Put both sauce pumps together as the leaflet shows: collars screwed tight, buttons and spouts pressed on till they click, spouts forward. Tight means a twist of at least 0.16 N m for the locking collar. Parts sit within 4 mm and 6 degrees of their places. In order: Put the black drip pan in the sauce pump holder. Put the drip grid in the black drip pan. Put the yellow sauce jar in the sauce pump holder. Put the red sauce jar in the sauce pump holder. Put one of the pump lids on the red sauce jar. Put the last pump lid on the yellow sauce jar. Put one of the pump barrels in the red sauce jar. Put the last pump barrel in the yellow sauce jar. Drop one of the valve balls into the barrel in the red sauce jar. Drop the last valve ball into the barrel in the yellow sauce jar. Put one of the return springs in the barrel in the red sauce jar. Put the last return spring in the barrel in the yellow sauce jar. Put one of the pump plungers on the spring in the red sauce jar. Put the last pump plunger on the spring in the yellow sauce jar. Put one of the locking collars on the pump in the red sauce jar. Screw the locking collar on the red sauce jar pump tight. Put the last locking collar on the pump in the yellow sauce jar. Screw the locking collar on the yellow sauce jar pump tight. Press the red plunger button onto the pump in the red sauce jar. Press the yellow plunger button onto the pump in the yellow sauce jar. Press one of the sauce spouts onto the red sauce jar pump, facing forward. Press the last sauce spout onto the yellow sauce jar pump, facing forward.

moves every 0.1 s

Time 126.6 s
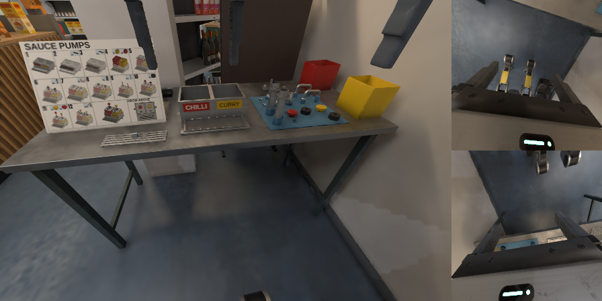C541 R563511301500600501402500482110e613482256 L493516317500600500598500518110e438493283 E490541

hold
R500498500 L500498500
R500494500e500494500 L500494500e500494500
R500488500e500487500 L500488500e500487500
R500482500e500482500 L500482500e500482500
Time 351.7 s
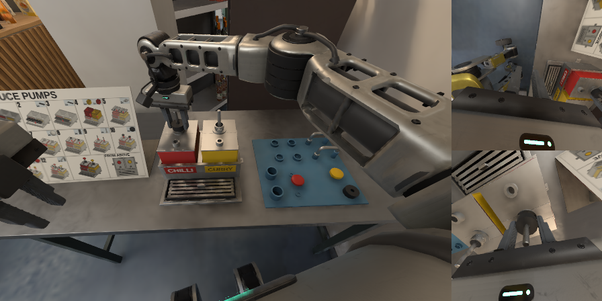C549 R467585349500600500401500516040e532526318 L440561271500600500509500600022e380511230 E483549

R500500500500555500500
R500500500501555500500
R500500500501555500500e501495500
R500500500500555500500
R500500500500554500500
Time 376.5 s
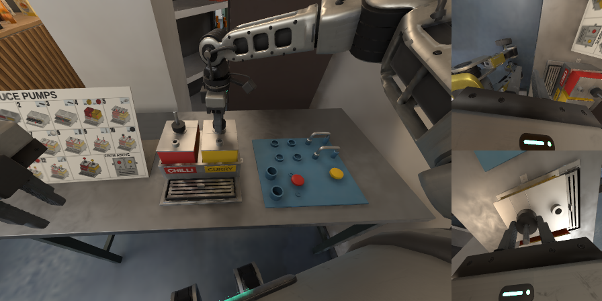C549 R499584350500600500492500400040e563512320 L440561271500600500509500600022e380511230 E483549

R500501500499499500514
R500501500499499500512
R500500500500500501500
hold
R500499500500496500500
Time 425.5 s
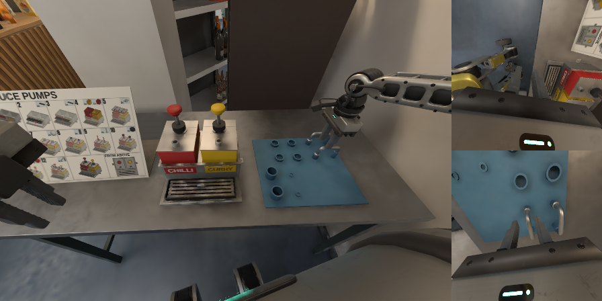C549 R591604349500600500495500600033e621529287 L440561271500600500509500600022e380511230 E483549

R500531500
R500525500
R500516500
R500508500
hold
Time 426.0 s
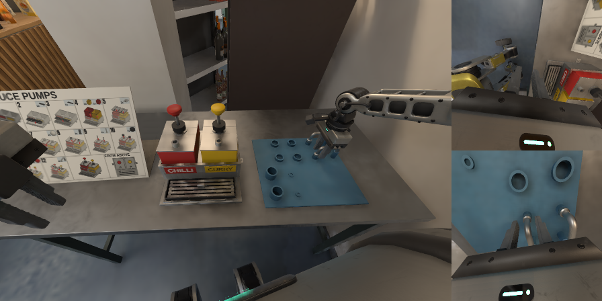C549 R591617349500600500495500600033e619532290 L440561271500600500509500600022e380511230 E483549

hold
hold
R500499500500499500466
hold
hold
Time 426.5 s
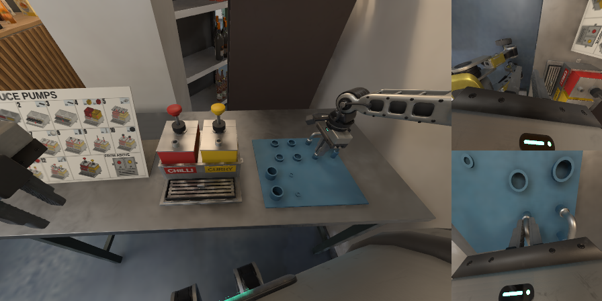C549 R591616349500600500494500600011e619532290 L440561271500600500509500600022e380511230 E483549

hold
R500496500
R500488500
R498474500500501500500
R495461499500502500500
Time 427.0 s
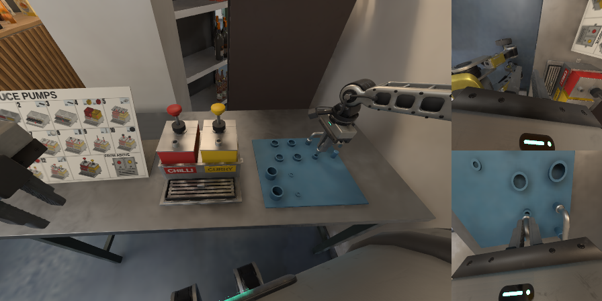C549 R591608349500600500495500600011e620531288 L440561271500600500509500600022e380511230 E483549

R488456498500505500500
R476459496500509499500
R463468495500513499500e494490509 Le500500500
R452477493499517500500
R446483492499520500500
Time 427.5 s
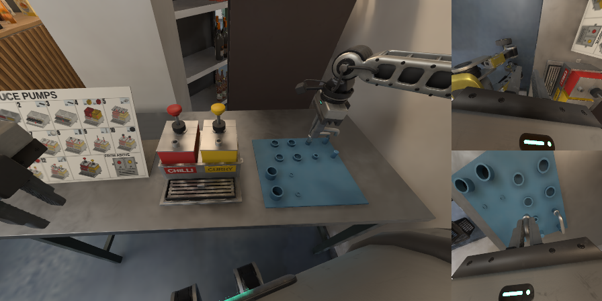C549 R572590346500600500519500598011e619526290 L440561271500600500509500600022e380511230 E483549

R443486491500521500500
R443487491500521500500
R443487491500521500500
R443487491500521501500e470488527
R443487491500522501500
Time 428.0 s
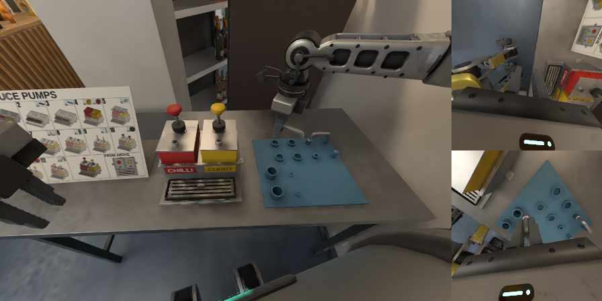C549 R543583342500600500552500586011e605522305 L440560271500600500509500600022e380511230 E483549

R443486491500522500500
R443486491500521500500
R443487491500521500500
R443487492500521500500
R444486492501521500500
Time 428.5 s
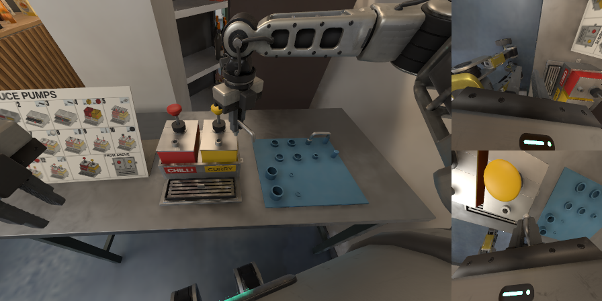C549 R509575336501600500584500555011e581516317 L440560271500600500509500600022e380511230 E483549

R444486491501522501500
R443487491500522501500e449487506
R443487491500521500500e446488502
R445487492501520500500
R449488492501518501500
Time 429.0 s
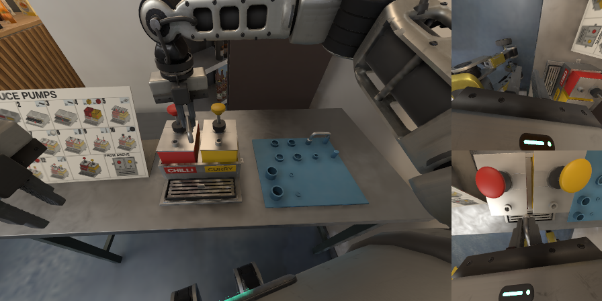C549 R478568331501600500598499518011e552511320 L440560271500600500509500600022e380511230 E483549

R460494494500515501500
R475503496500510500500
R487511498500505500500
R495514500
R500512500
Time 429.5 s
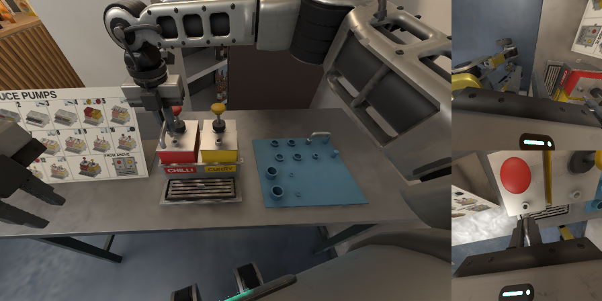C549 R467571329500600500600500505011e539512318 L440560271500600500509500600022e380511230 E483549

R501506500
hold
hold
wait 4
R499505504500502500500
R499509508500503500500
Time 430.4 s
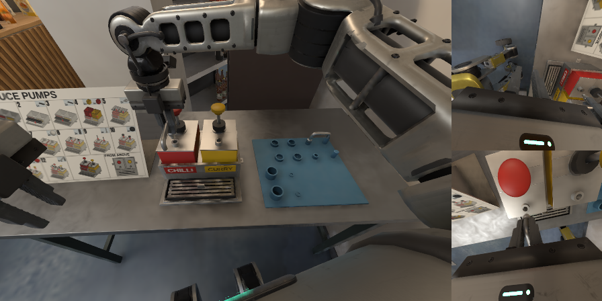C549 R467573330500600500600500503011e539513318 L440560271500600500509500600022e380511230 E483549

R499512507
R499512504
R499510501
R500506500500501500500
R500505500
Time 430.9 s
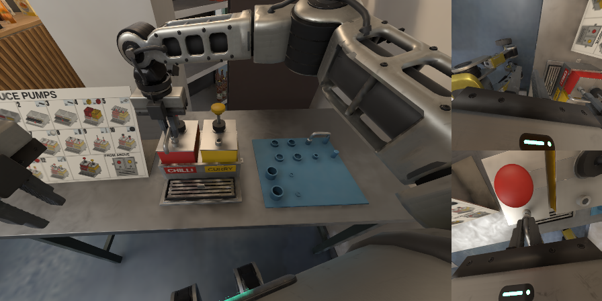C549 R467578332500600500600500502011e538516319 L440560271500600500509500600022e380511230 E483549

R500505500
hold
R500501500
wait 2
R500503500
R500507500
